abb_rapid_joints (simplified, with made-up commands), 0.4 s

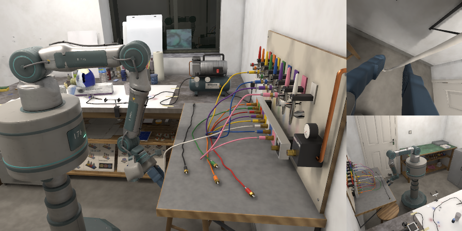R joints -5 82 115 26 -64 159, 540 -54 677, 68 -34 -65, -9 -92 38, 45. Torso joints 266. Base. Camera 715 -916 1363, -14 91 -38, 99 13 -4
MoveAbsJ [-4.9,81.8,114.6,25.9,-63.8,159.2], v10, fine, tool0;
g_MoveTo 45.1;
Set_torso [265.6];
Set_base [0.0,0.0,0.0];

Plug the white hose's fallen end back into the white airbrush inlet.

MoveAbsJ [-6.2,83.1,111.9,27.0,-62.3,159.3], v50, fine, tool0;
g_MoveTo 0.2;
Set_base [-0.2,0.0,0.0];
